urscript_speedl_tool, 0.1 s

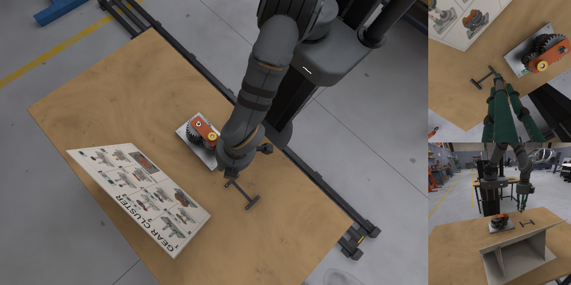R 73 780 189, -1 100 -1, -75 0 66, 30. Base. Camera 953, 3 94 33, 100 -3 0

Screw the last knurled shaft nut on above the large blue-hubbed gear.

speedl(in_tool([-0.087, 0.222, -0.003, 0.03, 0.00, -0.46]), a=5)
rq_move(209)
set_base([0.000, 0.000, 0.00])
